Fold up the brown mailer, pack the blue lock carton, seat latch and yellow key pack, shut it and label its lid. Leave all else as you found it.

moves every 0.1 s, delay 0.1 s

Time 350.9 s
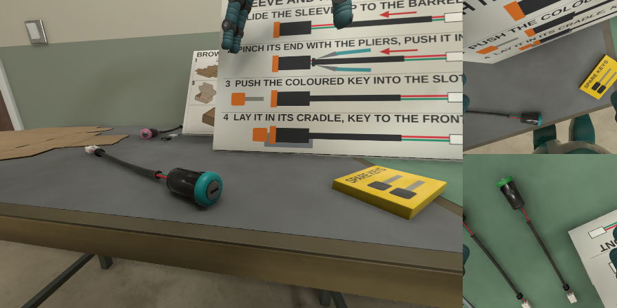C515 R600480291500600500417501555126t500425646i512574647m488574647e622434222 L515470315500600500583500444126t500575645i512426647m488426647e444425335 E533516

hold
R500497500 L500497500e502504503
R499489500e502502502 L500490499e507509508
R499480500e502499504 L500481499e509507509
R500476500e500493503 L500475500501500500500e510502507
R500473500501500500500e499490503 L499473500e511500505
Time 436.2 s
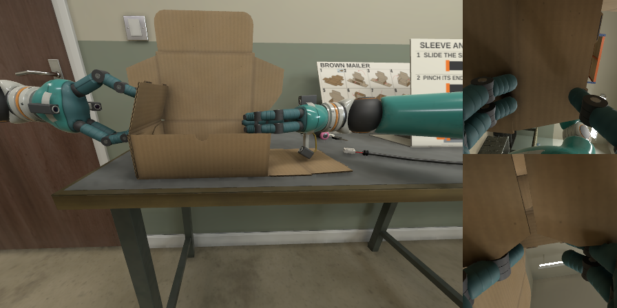C520 R510509336400506497503487401034t500476644i512528646m488528647e613497280 L456503328598519503519402500045t500535646i512473645m488473645e370482259 E496520

L512505502498501530500i500487502m500486503
L513507502498501530500i500485503m500484503
L513510502498500530500i500484503m500483503e512468524
R502515503 L513514502498500530500i500482503m500481503
L513519502498500530500i500481503m500480503
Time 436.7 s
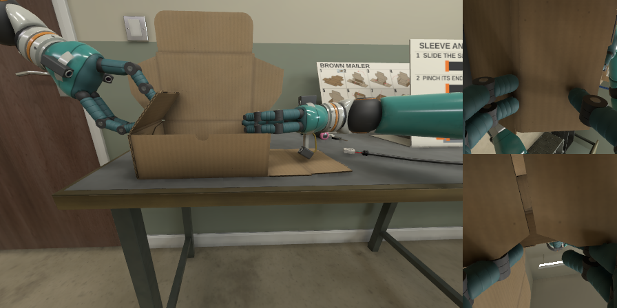C520 R510509336400506497503487401035t500476644i512528646m488528647e613497280 L460503328577564502564423501045t500535646i512473645m488473645e372465267 E496520

L512526502498500527500i500480503m500478503
L510535502498500522500i500478503m500477503
L507540502498500515500i500476504m500475504
R500503504499500500500 L500502504499500499500t500497500
L499501505499500495500i500473506m500471506
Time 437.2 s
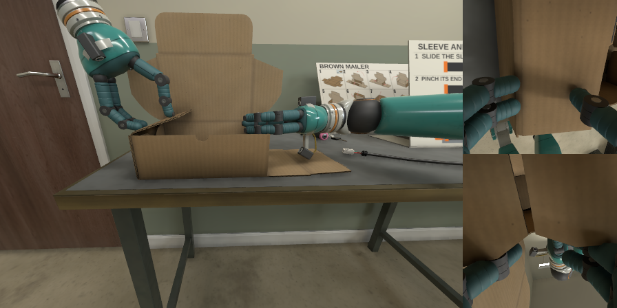C519 R510509336400506497503487401035t500475644i512527646m488528647e613497280 L463506329542591503591458502044t500536646i512475642m488475642e382457280 E496520

Lt500497500i500477503m500475503
Ri500501500 Li500503500m500504500
Li500515499m500516499
Li500517498m500518498
hold
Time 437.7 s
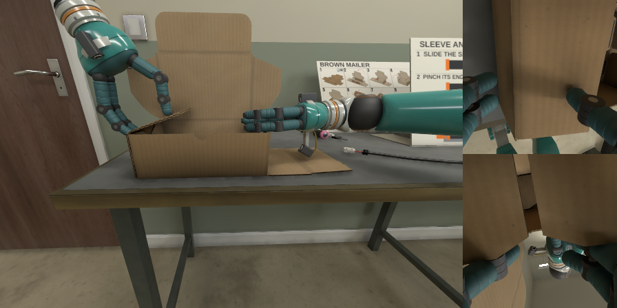C520 R509508336400506497503488401038t500473645i512528646m488528647e613496279 L463505329546589502589454502059t500533646i512457648m488456648e380457278 E496520

Li500505499m500505499
hold
L500503500t500501500i500499500m500499500
L500505499500500498500t500501499i500499500m500499500
L501506498500500496500t500501499
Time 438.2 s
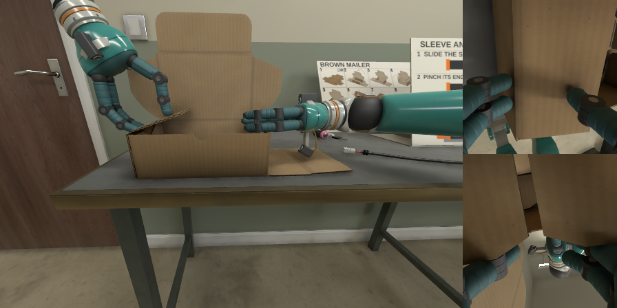C520 R509508336400506497503488401038t500473645i512529646m488528647e613496279 L463505329546589502589454502050t500534646i512467647m488467647e380457277 E496520

L501506498500500496500
L501507498499500498500t500501500
L502507499499500500500
L502507500500500502500
L502507499500500503500t500500501
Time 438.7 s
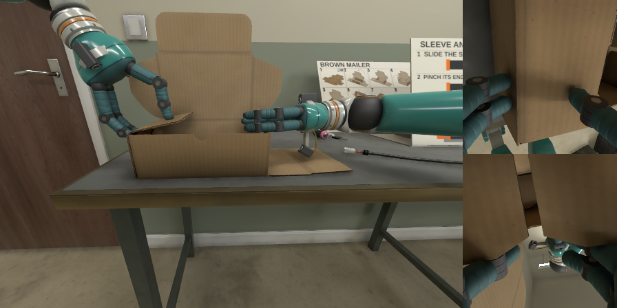C520 R509508336400506497503488401038t500473645i512529646m488528647e613496279 L463508328550587502587450503052t500535645i512466647m488466647e379459276 E496520

L503507499499500504500
L503507500499500505500
L502507501500500506500
L502507501500500506500
L502507501
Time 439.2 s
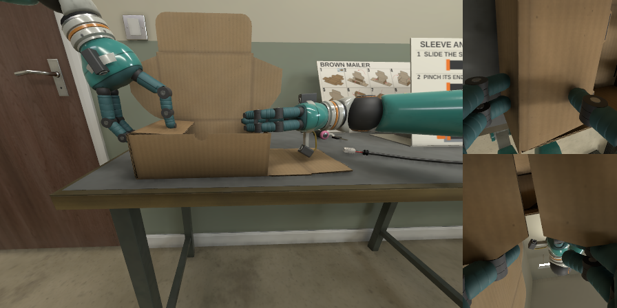C520 R509508336400506497503488401038t500473645i512529646m488528647e613496279 L464511327542591502591458503052t500535646i512466647m488466647e381459278 E496520

L501507501m500501500
L500508501
L501507501i500501500
hold
hold
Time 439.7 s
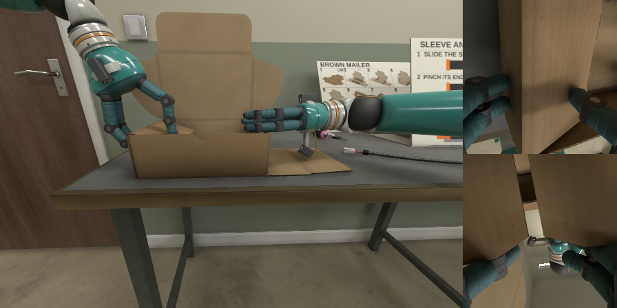C520 R509508336400506497503488401038t500473645i512529646m488528647e613496279 L464514327541591502591459503052t500535646i512465647m488466647e382460279 E496520

L500504503499500502500t500499500
L500506505499500506500t500494499i500505499m500505499
L501506504500500509500
L500505503500500510500t500494499
L500505501499500509500t500495499i500504500m500504500
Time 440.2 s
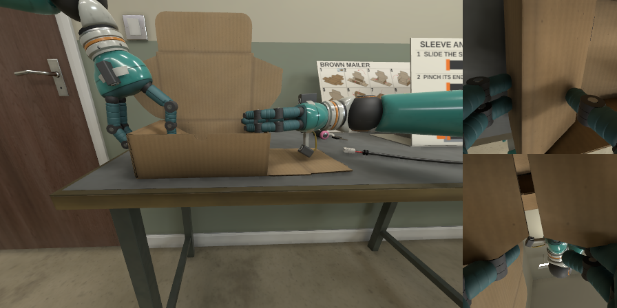C520 R509508336400506497503488401039t500473645i512529646m488528647e613496279 L464516328532595501595468503047t500532645i512468646m488468646e385460282 E496520

L500505501499500509500i500504500m500504500e511493509
L499505501500500509500t500495500i500504500
L499504501500500508500m500504500
L498504501499500507500t500496500i500503500
L498503501499500506500t500496500i500504500m500504500
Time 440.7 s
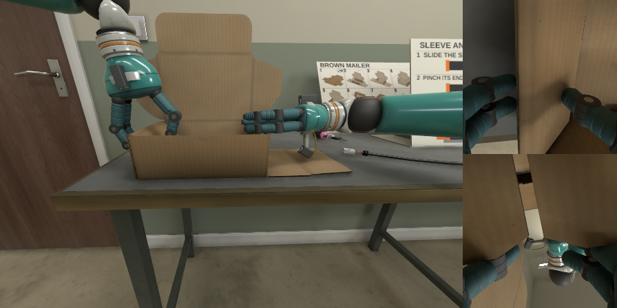C520 R509509336400506497503488401039t500473645i512529646m488528647e613497279 L463518328516599500599484503038t500528645i512472646m488472646e391457287 E496520

L497503501500500504500
L497503501t500495500i500503500m500503500
L497502501t500495499i500503500m500503500
L496502501t500495499i500503500m500503500
L496502501t500495499i500503500m500503500
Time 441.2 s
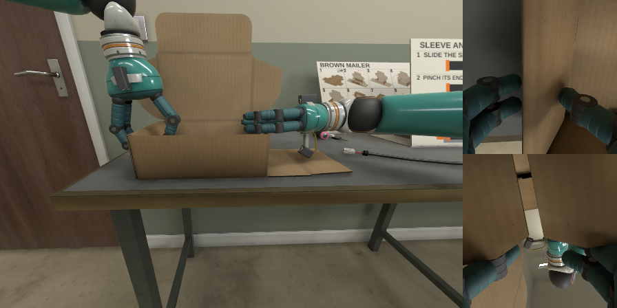C520 R509508336400506497503488401039t500473645i512529646m488528647e613497279 L462519328512599501599488503032t500525645i512476646m488476646e392457288 E496520

L496501500500500499500
L497501500t500494499i500502500m500502500
Li500502500m500502500
L498501500t500493498i500503499m500502499
Lt500492498i500503499m500503499
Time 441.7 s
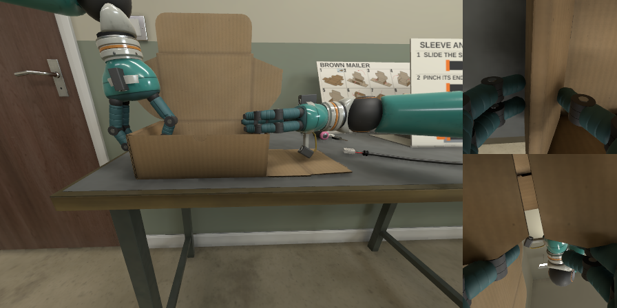C520 R509508336400506497503488401039t500473645i512529646m488528647e613497279 L461519328513599501599487503027t500524645i512479646m488479646e391457287 E496520

R500500501500500500500 L500500501t500491498i500504499m500504499
hold
R500501501 L500500500t500492498i500505499m500505499
Lt500492497i500507498m500507498
Lt500491497i500508498m500508498
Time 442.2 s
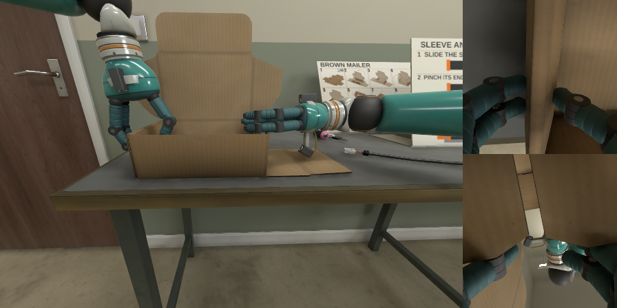C520 R510508336400506497503488401040t500472645i512529646m488528647e613496279 L461519328513599501599487503020t500519644i512481645m488481645e391457287 E496520

Lt500491497i500508498m500508498
Lt500490497i500508498m500508498
Lt500489496i500509497m500509497
L499499500t500488496i500510497m500510497
Li500511497m500511497
Lt500486495m500511497
Lt500485494i500512496m500512496
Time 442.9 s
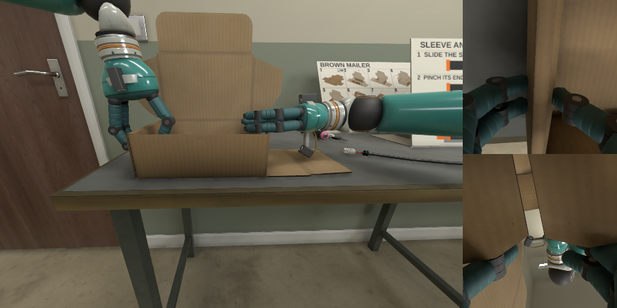C520 R510508336400506497503488401040t500471645i512529646m488528647e613496279 L461519328513599501599487503017t500518645i512483646m488483645e390457286 E496520

Lt500484493i500513495m500513495
hold
Lt500483493i500514495m500514495
Lt500482492i500515494m500515494
L501499499
Lt500480491i500516494m500516494
L500499500500500501500
L500500500t500479490i500517493m500517493
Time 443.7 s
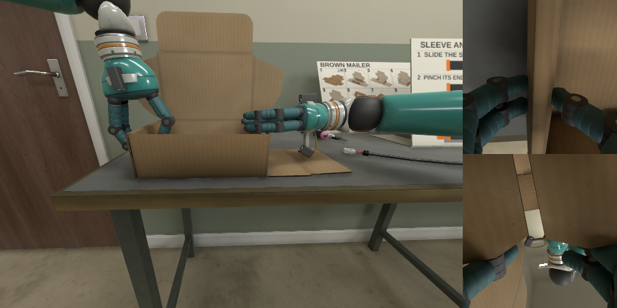C520 R510508336400506497503488401040t500471645i512529646m488528647e613496279 L461519328513599501599487503016t500517645i512484646m488484645e390457286 E496520

hold
L500500500500500498500t500477489i500518492m500518492
L500499500500500494500
L499499500500500491500t500476488i500520492m500519492
L499499500500500490500
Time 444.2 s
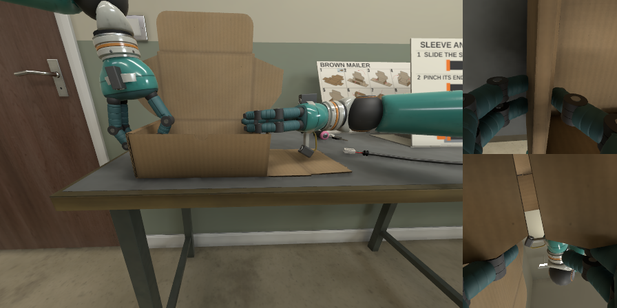C520 R510508336400506497503488401040t500471645i512529646m488528647e613496279 L461518328516599501599484503015t500517645i512484645m488484645e389457285 E496520

L499498501501500489500t500474487i500520492m500520492
L499498501501500489500
L499498500500500490500
L500499500500500494500
Lt500478488i500517493m500517493
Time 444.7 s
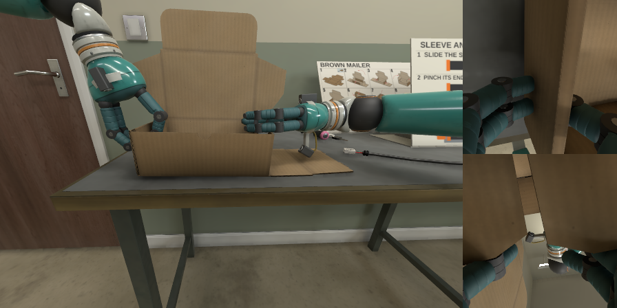C520 R510508336400506497503488401041t500471645i512529646m488528647e613496279 L461518328534594501594466503005t500511643i512489644m488489644e383460280 E496520

hold
hold
hold
L500500500500500496500
L500500500500500493500
L500500500500500492500
